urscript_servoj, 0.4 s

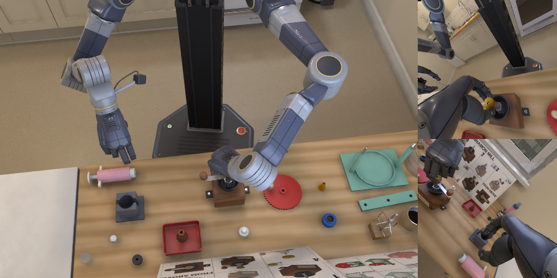R joints 38 44 -51 112 38 -96 11, 485 -141 995, 0 0 -100, 91 41 0, 33, tips 15 23 124, 24 70 125, 7 70 125, -10 40 66, -21 39 60. L joints 26 84 -93 53 121 -98 -113, 504 140 943, 0 -1 -100, 77 64 -1, 20, tips 14 -29 125, 24 -64 125, 7 -63 125, -10 -43 56, -22 -42 51. Torso joints 595. Base. Camera 995 147 1929, -51 -6 -85, -9 100 -2
servoj([0.6664, 0.7761, -0.8894, 1.9472, 0.6643, -1.6783, 0.1977]) # right
rq_move(168) # right
set_thumb([0.015, 0.023, 0.124]) # right
set_index([0.024, 0.070, 0.125]) # right
set_middle([0.007, 0.070, 0.125]) # right
set_ring([-0.010, 0.040, 0.066]) # right
set_little([-0.021, 0.039, 0.060]) # right
servoj([0.4478, 1.4609, -1.6222, 0.9182, 2.1149, -1.7125, -1.9640]) # left
rq_move(202) # left
set_thumb([0.014, -0.029, 0.125]) # left
set_index([0.024, -0.064, 0.125]) # left
set_middle([0.007, -0.063, 0.125]) # left
set_ring([-0.010, -0.043, 0.056]) # left
set_little([-0.022, -0.042, 0.051]) # left
set_torso([0.595])
set_base([0.000, 0.000, 0.0000])

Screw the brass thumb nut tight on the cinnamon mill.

servoj([0.6648, 0.7818, -0.8849, 1.9489, 0.6699, -1.6837, 0.2005]) # right
rq_move(169) # right
set_index([0.024, 0.071, 0.125]) # right
servoj([0.3967, 1.4827, -1.6551, 0.8745, 2.1173, -1.7682, -2.0636]) # left
rq_move(241) # left
set_thumb([0.015, -0.046, 0.120]) # left
set_index([0.023, -0.057, 0.123]) # left
set_middle([0.006, -0.055, 0.122]) # left
set_ring([-0.010, -0.043, 0.055]) # left
set_torso([0.593])
set_base([0.000, 0.000, -0.0002])
